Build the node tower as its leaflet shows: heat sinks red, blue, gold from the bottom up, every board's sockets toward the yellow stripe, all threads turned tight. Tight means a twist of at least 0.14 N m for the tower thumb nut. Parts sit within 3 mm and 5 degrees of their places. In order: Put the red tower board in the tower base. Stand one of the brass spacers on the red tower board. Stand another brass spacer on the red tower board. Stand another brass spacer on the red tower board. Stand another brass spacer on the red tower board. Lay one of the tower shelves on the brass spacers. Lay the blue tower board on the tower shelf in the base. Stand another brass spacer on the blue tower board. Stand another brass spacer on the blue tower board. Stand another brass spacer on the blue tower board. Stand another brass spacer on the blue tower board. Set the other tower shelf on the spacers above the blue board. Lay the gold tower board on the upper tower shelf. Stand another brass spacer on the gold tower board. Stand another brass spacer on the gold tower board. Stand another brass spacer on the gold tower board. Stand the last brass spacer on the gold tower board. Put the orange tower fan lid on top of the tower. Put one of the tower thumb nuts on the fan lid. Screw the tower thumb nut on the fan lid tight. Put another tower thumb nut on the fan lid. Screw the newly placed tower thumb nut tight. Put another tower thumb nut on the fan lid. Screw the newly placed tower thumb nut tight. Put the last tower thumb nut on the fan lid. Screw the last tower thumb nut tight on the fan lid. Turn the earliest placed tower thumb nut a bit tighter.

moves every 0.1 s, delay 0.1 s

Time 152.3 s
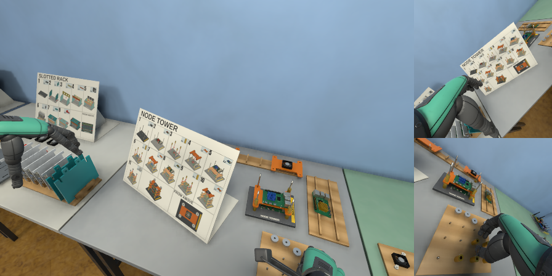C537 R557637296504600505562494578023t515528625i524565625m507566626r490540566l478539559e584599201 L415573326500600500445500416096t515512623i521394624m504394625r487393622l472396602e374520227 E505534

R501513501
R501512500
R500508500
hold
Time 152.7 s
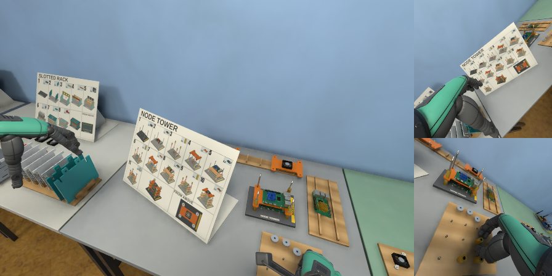C537 R557642297502600506563494578023t515528625i524565625m507566626r490540566l478539559e584599200 L415573326500600500445500416096t515512623i521394624m504394625r487393622l472396602e373520227 E505534

hold
hold
Rt500506500i500495500m500494500
hold
Rt500506500i500495500m500494500
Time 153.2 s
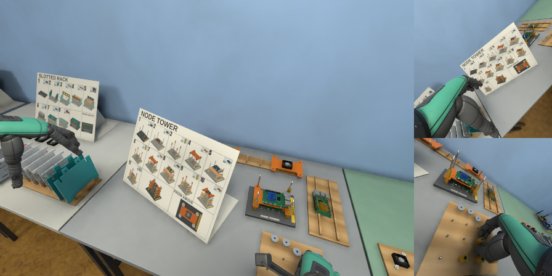C537 R557642297502600506563494578017t515531625i524563625m507563626r490540566l478539559e583599200 L415573326500600500445500416096t515512623i521394624m504394625r487393622l472396602e373520227 E505534

Rt500505500i500495500m500494500
Rt500505500i500495500m500494500
Rt500505500i500494500m500494500
Rt500502500i500494500m500499499
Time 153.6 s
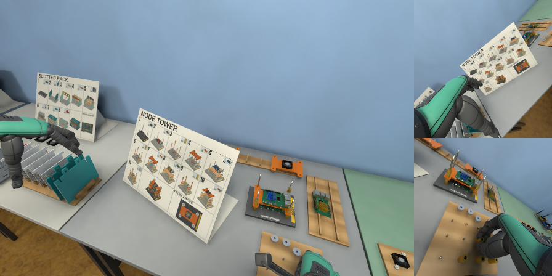C537 R557642297502600506563494578005t515537625i524557626m507556626r490540566l478539559e583599200 L415573326500600500445500416096t515512623i521394624m504394625r487393622l472396602e373520227 E505534

R500500500t501504498i499498499m500497498
Rt501509497i499497498m499495497r500500497l501500498
Rt501508497i499499498m499496498
Rt501506498m500497499r500500497l501500497
